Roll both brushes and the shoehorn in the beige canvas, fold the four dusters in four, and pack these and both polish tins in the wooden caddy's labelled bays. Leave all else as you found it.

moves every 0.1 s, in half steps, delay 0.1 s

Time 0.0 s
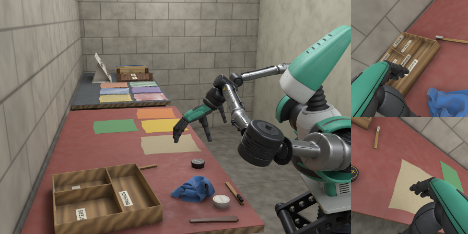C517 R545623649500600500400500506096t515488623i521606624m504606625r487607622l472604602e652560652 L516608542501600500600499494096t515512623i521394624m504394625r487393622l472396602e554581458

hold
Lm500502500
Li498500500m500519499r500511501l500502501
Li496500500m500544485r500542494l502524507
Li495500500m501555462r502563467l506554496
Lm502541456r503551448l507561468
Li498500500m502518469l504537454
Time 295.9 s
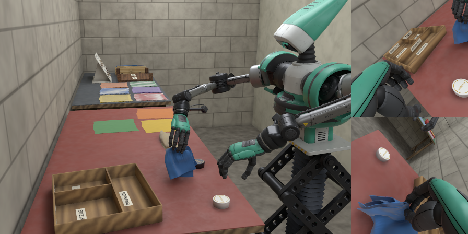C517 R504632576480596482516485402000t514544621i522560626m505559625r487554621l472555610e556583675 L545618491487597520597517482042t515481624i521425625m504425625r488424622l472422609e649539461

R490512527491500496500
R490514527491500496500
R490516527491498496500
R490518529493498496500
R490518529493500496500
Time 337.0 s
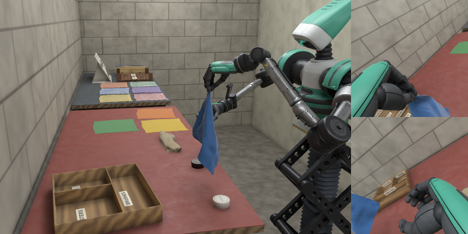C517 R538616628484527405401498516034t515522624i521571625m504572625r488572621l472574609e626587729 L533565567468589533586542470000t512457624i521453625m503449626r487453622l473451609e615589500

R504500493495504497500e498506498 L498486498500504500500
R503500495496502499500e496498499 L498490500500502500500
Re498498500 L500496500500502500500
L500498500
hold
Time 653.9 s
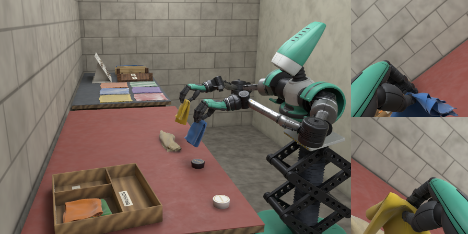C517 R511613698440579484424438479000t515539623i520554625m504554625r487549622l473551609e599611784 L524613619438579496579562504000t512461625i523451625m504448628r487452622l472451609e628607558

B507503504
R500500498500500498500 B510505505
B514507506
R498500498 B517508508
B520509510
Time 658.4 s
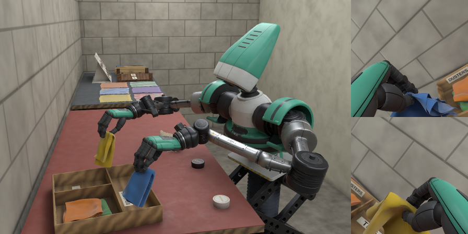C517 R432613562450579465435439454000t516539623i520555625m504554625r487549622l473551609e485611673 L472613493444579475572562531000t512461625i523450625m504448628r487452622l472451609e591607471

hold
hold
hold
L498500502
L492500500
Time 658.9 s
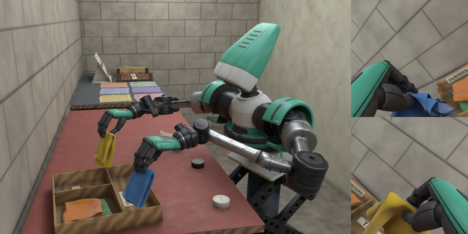C517 R432613562450579465435439454000t516539623i520554625m504554625r487549622l473551609e485611673 L471613493444579475572562531000t512461625i523450625m504448628r487452622l472451609e591607471

L485502501500500498500
L479502502501500496500
L473504505503502496500
L466504505503502496500
L460506504501502494500
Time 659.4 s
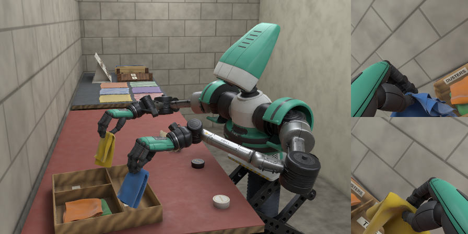C517 R432613562450579465435439454000t516539623i520555625m504554625r487549622l473551609e485611673 L465614494446581477575559531000t512461625i523450625m504448628r487452622l472451609e584608472

L456506505503500495500
L452508506503500495500
L450508506503502495500
L446508505504502493500
L443508507504502493500e450488523
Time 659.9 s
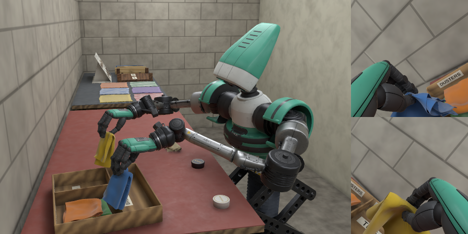C517 R432613562450579465435439454000t516539623i520555625m504554625r487549622l473551609e485611673 L452617495451585480579553532000t512461625i523450625m504448628r487452622l472451609e571608477

L443508509502502492500
L443506507501502494500
L443510507503502495500
L443508507504502493500
L445508507504502493500
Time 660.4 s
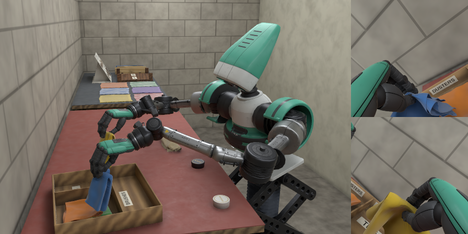C517 R432613562450579465435439454000t516539623i520555625m504554625r487549622l473551609e485611673 L436620498457589483583546531000t512461625i523450625m504448628r487452622l472451609e557605486

L450508506503502495500
L452506505503502496500
L454504505503502496500
L458506506503502495500
L464506505
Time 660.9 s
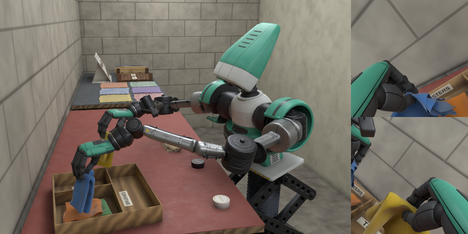C517 R432613562450579465435439454000t516539623i520555625m504554625r487549622l473551609e485611673 L423622499462592487586540531000t512461625i523450625m504448628r487452622l472451609e546603497

L471504504500500498500
L477502503501500496500
L484500501
L489500502
L496500501500500500500
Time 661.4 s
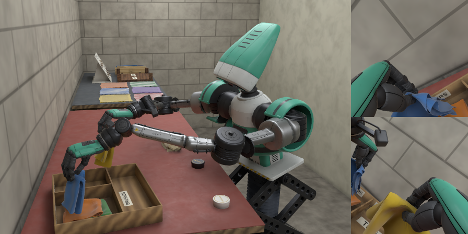C517 R432613562450579465435439454000t516539623i520555625m504554625r487549622l473551609e485611673 L417623500465593487587538531000t512461625i523450625m504448628r487452622l472451609e540600505

hold
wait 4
L502498498
hold
hold
hold
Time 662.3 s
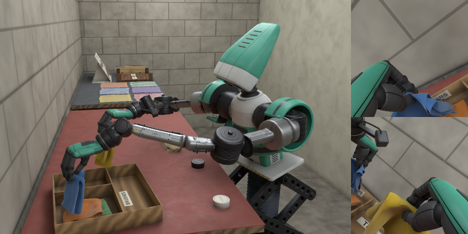C517 R432613562450579465435439454000t516539623i520555625m504554625r487549622l473551609e485611673 L417623500465593487587538531000t512461625i523450625m504448628r487452622l472451609e540600505

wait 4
L500500500
L502504500500500502500
L502508500497500505500
L504510501496500507500
L504512503498500508500
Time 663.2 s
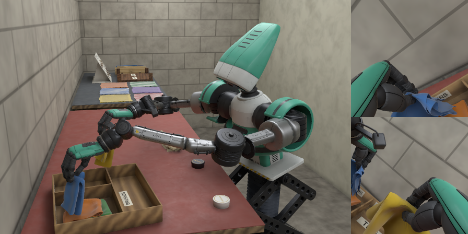C517 R432613562450579465435439454000t516539623i520555625m504554625r487549622l473551609e485611673 L417625500461591486586541530000t512461625i523450625m504448628r487452622l472451609e541602503

L504514503498500508500
L504512503496500507500e511508486
L504512503496500507500
L505512503498500508500
L507512504498500508500
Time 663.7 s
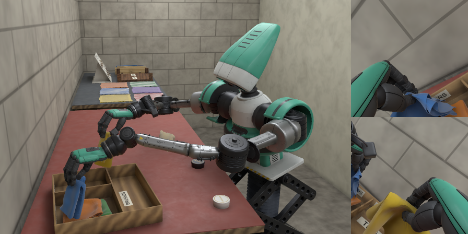C517 R432613562450579465435439454000t516539623i520555625m504554625r487549622l473551609e485611673 L418628501455588484583548529000t512461625i523450625m504448628r487452622l472451609e544606499

L510510502496500507500
L513512505497502505500
L515512505499500506500
L515510505498500508500
L517512506496500507500
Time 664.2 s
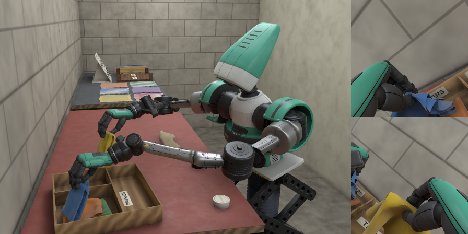C517 R432613562450579465435439454000t516539623i520554625m504554625r487549622l473551609e485611673 L421632502449584482579554528000t512461625i523450625m504448628r487452622l472451609e548611495

L517512508496500507500
L517514506496500507500
L517514506496500507500
L519516506498500508500
L519516508498500508500
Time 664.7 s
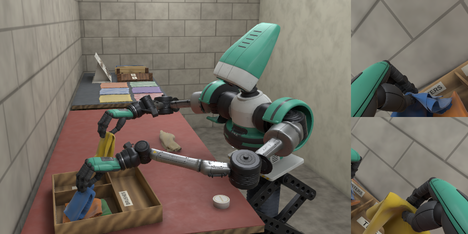C517 R432613562450579465435439454000t516539623i520555625m504554625r487549622l473551609e485611673 L426635504443580480575560526000t512461625i523450625m504448628r487452622l472451609e554617492

L519516508496500507500e517514489
L519514508497500505500
L517512506499500506500
L515512505499500506500
L513512505499500504500
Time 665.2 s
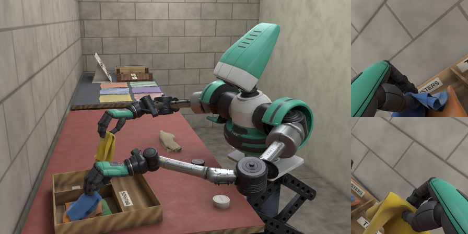C517 R432613562450579465435439454000t516539623i520555625m504554625r487549622l473551609e485611673 L430639505438576478571565525000t512461625i523450625m504448628r487452622l472451609e558621490

L513510505499500504500
L513512505497500504500
L511510506497500504500
L511510504499500504500
L511508504499500504500
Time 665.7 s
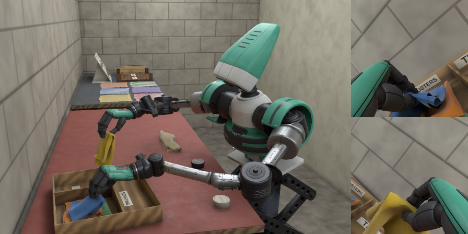C517 R432613562450579465435439454000t516539623i520555625m504554625r487549622l473551609e485611673 L433642506435573477569568524000t512461625i523450625m504448628r487452622l472451609e561624489

L509508504
L509508504500500502500
L509508504
L510506502500500502500
L508506502
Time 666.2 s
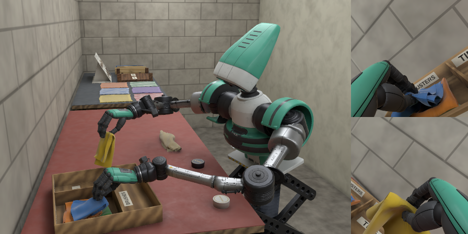C517 R432613562450579465435439454000t516539623i520554625m504554625r487549622l473551609e485611673 L436644507434571477567570524000t512461625i523450625m504448628r487452622l472451609e563627488

L505506503
L505504503500500502500
L504502501
hold
hold
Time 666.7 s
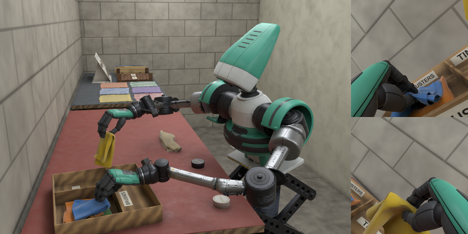C517 R432613562450579465435439454000t516539623i520555625m504554625r487549622l473551609e485611673 L437645508433571477567571524000t512461625i523450625m504448628r487452622l472451609e564628488

hold
L498498500501500494500t505476490i497513494m501510494l500499500
L494496499502500488500t504484495i498507497m501507496r500498500l500498500
L494494499505500487500t503498498i498496499m500497497r500492500l501494500
L494496499505500487500t503498500i499498500m500500498r500495500l500495500
L493494496505500487500t503504499i498493499m500495497r500491500l500493500
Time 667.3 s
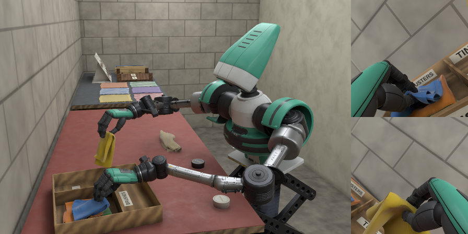C517 R432613562450579465435439454000t516539623i520554625m504554625r487549622l473551609e485611673 L436645507439576479572565525000t512461624i522447626m504445626r487448622l473447609e562624488

L492496498505500487500t503503500i499496500m500498499r500496500e486474499
L492496498505500487500t502509500i498490499m500491499r500492500l500491500
L493496496505500487500t501503500i500496500m500497500r500497500l500495500
L495498497505500487500t500507500i500494500m500493500r500493500l500492500
L495496497504500489500t499508500i501492501m500492501r500491500l500490500
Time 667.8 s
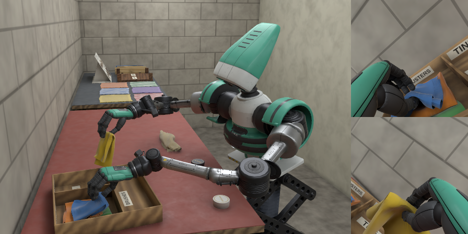C517 R432613562450579465435439454000t516539623i520555625m504554625r487549622l473551609e485611673 L434645507449584482580554528014t516467624i520438625m504439625r487439622l472438609e558619489

L498496502
L505496503500500498500r500495500
L511496504i500499500
L516494503
L519492506
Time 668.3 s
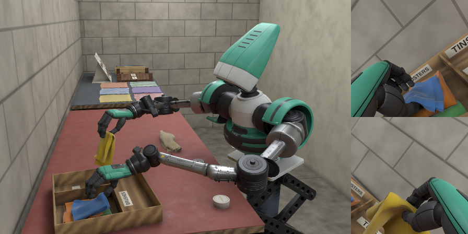C517 R432613562450579465435439454000t516539623i520555625m504554625r487549622l473551609e485611673 L435644507453587483582550528029t515475624i521431626m504431626r487430622l472428609e558618488

L519490508
L519490506
L517488508
L515484505501500494500
L515480505504500489500
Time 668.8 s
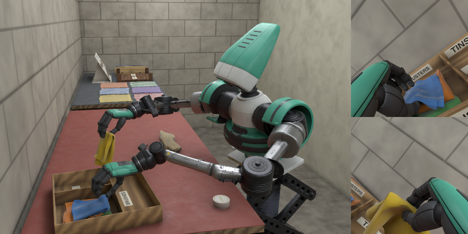C517 R432613562450579465435439454000t516539623i520554625m504554625r487549622l473551609e485611673 L440642509453587483582549529030t515475625i521431626m504431626r487430622l472428609e561617486

L515474507505500487500
L517472508505500487500e495472495
L515470505505500487500
L513472505505500487500
L509478504504500491500
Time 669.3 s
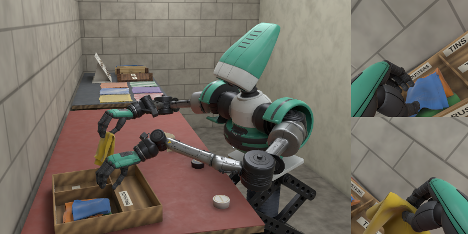C517 R432613562450579465435439454000t516539623i520555625m504554625r487549622l473551609e485611673 L445635510464593487587538530030t515475625i521431626m504431626r487430622l472428609e560611485

L505484503503500495500
hold
hold
hold
L505496495498502500500
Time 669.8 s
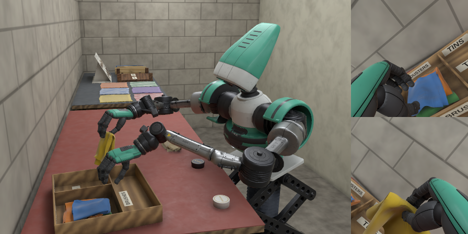C517 R432613562450579465435439454000t516539623i520555625m504554625r487549622l473551609e485611673 L446632511468594489589534531030t515475625i521431626m504431626r487430622l472428609e559610485

L510490490
L519484486500504498500
L526480481502506498500
L532476474500508498500
L537474469501508496500
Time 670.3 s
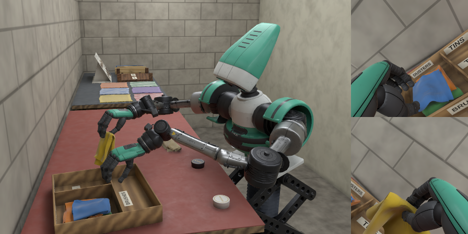C517 R432613562450579465435439454000t516539623i520555625m504554625r487549622l473551609e485611673 L451628506469594490591533527030t515475625i521431626m504431626r487430622l472428609e565608480

R497498493 L539474467501508496500
R493498486 L541474468501508496500e542482476
R489500475500502500500 L541476472501508496500
R483500464500504500500 L538480473501508496500
R477498454500504500500 L538482473500510498500
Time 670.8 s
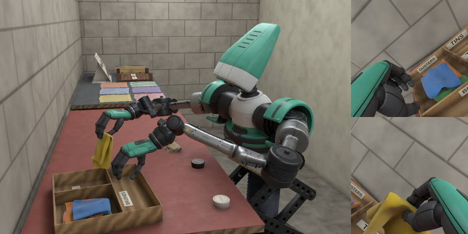C517 R430613557450579465434439455000t516539623i520554625m504554625r487549622l473551609e483613667 L462622498471596493593530520030t515475625i521431626m504431626r487430622l472428609e576605474

R472498447500504500500 L540484473500514498500
R471498441502504498500 L542486472500516498500
R470498437502506498500 L547484471500516498500
R471498433500506500500e487496426 L549486469500516498500
R473498433500504500500 L551486470500516498500
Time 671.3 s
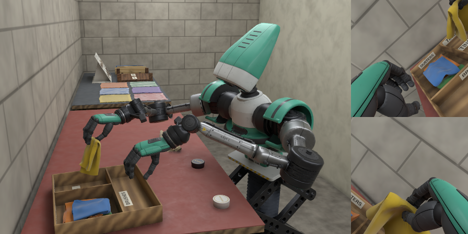C517 R421613541450580469432441457000t516539623i520554625m504554625r487549622l473551609e478614647 L474618490472596497596528506030t515475625i521431626m504431626r487430622l472428609e590603470

R474498436500504500500 L551486472500516498500
R478500438500506500500 L551486472500514498500
R483500445500506500500 L548488473500514498500
R488500451500504500500 L546488475500514498500
R491500455500504500500 L544490476501512496500
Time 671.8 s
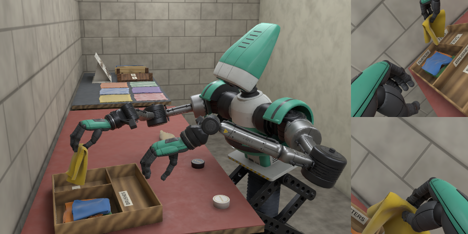C517 R416613525449581472429442460000t516539623i520554625m504554625r487549622l473551609e477612629 L488615483473596501596527493030t515475625i521431626m504431626r487430622l472428609e604602469

R494502458500504500500 L539490477500510498500
R496506458500506498500 L532492482500508498500
R496508458500506498500 L528494485500508498500
R496512458500504498500 L518496489
R496516458500504498500 L511498494500502500500
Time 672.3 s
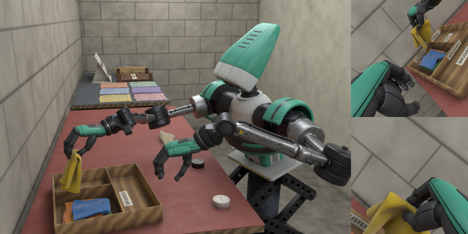C517 R414616513449582474427443463000t516539623i520554625m504554625r487549622l473551609e480610615 L496613478474597503596526486030t515475625i521431626m504431626r487430622l472428609e611601469

R496514460500506498500 L507498497500502500500
R497514463500506500500 L502498500
R499514467500504500500
R498514469500504498500
R497512473500504498500
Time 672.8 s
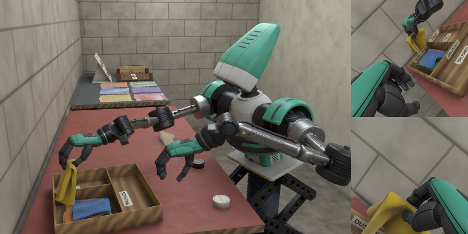C517 R413620503450583477424445466000t515539623i520554625m504554625r487549622l473551609e486608602 L496613477474597504595526485030t515475625i521431626m504431626r487430622l472428609e611601470

R500510480
R501506486500502500500
R500504492
hold
R500500500
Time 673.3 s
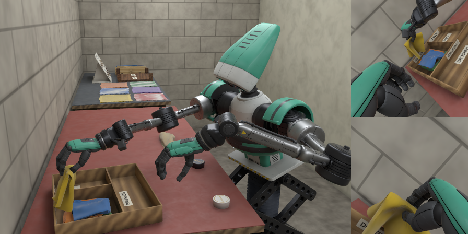C517 R413622500450584478423445467000t515539623i520554625m504554625r487549622l473551609e489607597 L496613477474597504595526485030t515475625i521431626m504431626r487430622l472428609e611601470

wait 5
R502498500
hold
hold
hold
hold
R498500500
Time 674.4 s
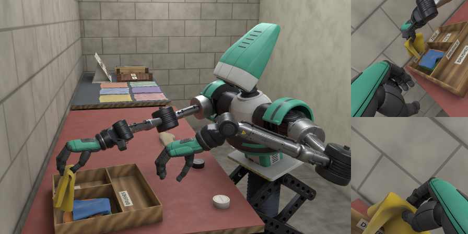C517 R413622500450584478423445467000t515539623i520554625m504554625r487549622l473551609e489607597 L496613477474597504595526485030t515475625i521431626m504431626r487430622l472428609e611601470

R496504499
R496506499500502502500
R494510501
R492512498500502502500
R492514498
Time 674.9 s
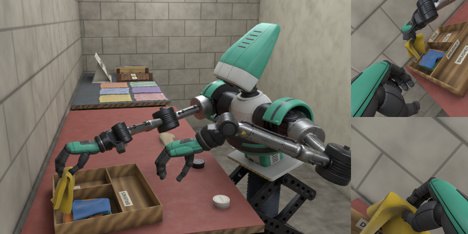C517 R411624499449583479423444468000t515539623i520554625m504554625r487549622l473551609e490607595 L496613477474597504595526485030t515475625i521431626m504431626r487430622l472428609e611601470

R496512499499500504500e500496500
R498512500497500504500e497496504
R500508500e497498504
R504512503e493500505
R505510503e492502509
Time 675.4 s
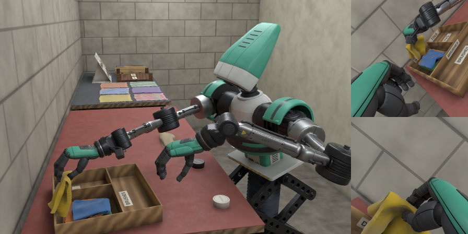C517 R411628499447582478424443469000t515539623i520554625m504554625r487549622l473551609e490606596 L497613477474597504595526485030t515475625i521431626m504431626r487430622l472428609e611600470

R507508504e494506509
R511508504e494510507
R513508505
R511510506
R511510506
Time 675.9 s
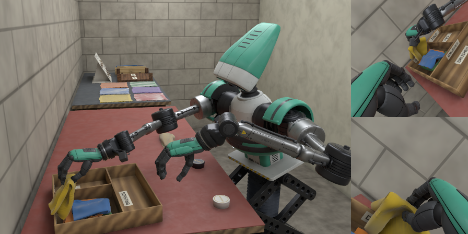C517 R413630500447582478424443469000t515539623i520554625m504554625r487549622l473551609e488609599 L497612477474597504595526485030t515475625i521431626m504431626r487430622l472428609e611600470

R513512505
R515512505
R515512505
R515512505
R517514508
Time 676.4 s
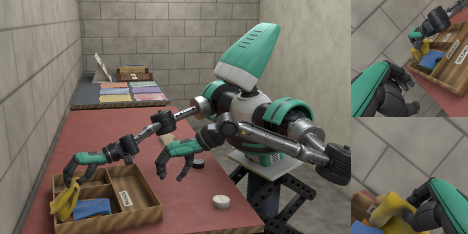C517 R417634502447582478424443469000t515539623i520554625m504554625r487549622l473551609e487612602 L496613477474597504595526485030t515475625i521431626m504431626r487430622l472428609e611600470

R517514508
R517514508
R517512506502500498500
R515512505
R515512505500502498500
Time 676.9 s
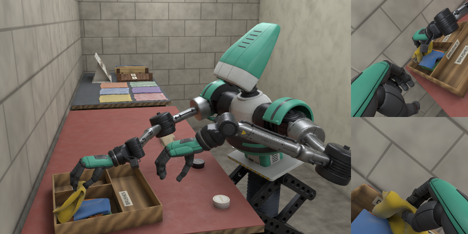C517 R422638503448582479424443468000t515539623i520554625m504554625r487549622l473551609e486615605 L496613477474597504595526485030t515475625i521431626m504431626r487430622l472428609e611600470

R515512507
R515510507500500498500
R515510505
R513510505
R513510505500500498500
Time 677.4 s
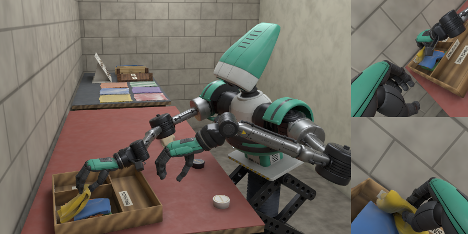C517 R426641505448583479423444469000t515539623i520554625m504554625r487549622l473551609e486618607 L496613477474597504595526485030t515475625i521431626m504431626r487430622l472428609e611600470

R513508505
R513506505502500498500
R511506504502500498500
R509506504
R509506504500500498500
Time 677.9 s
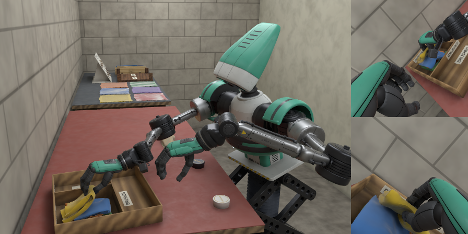C517 R429643506450584480422446468000t515539623i520554625m504554625r487549622l473551609e485619609 L496613477474597504595526485030t515475625i521431626m504431626r487430622l472428609e611600470

R507504504e497496505
R505502503500500498500
R505502503
R506502501
R504500501
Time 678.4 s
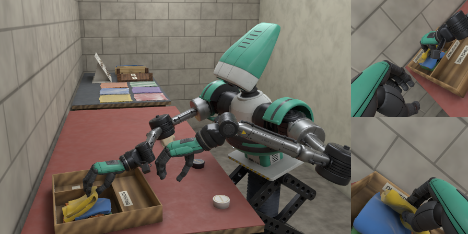C517 R431644507451585480422447468000t515539623i520554625m504554625r487549622l473551609e485619610 L496613477474597504595526485030t515475625i521431626m504431626r487430622l472428609e611600470

R504500501
hold
hold
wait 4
R498498500504500491500t502519493i500490496m501494497l500501500
R496496499508500481500t501510497i500495498m501498499r500504500l500504500
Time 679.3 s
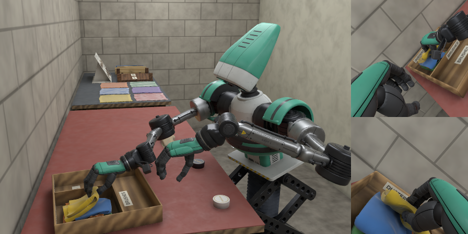C517 R431645507452585480421448468000t516539624i520554625m504554625r487549622l473551609e485619609 L496613477474597504595526485030t515475625i521431626m504431626r487430622l472428609e611600470

R495494497508500479500t500498500i500504500m500505500r501508500l499510500
R495496497508498479500t499497501i500503500m500504500r500508500l500508500
R496498497508498479500t499490501i500509500m500509500r500511500l500510500
R494498499508500479500t499495501i500503500m500503500r500505500l500504500
R494498499508500481500t500492500i500507500m500506500r500508500l500508500
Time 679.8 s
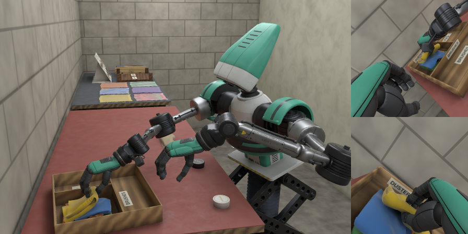C517 R430644506470594487413467464013t515533625i521561625m504561625r487560622l472562609e486614604 L496613477474597504595526485030t515475625i521431626m504431626r487430622l472428609e611600470

R494498499508500481500t500498500i500501500m500501500r500502500l500503500
R495502497508500479500t500494500i500506500m500506500r500507500l500507500
R494500499508500481500t500495500i500505500m500506500r500506500l500505500
R500498500504500489500m500505500
R505496503
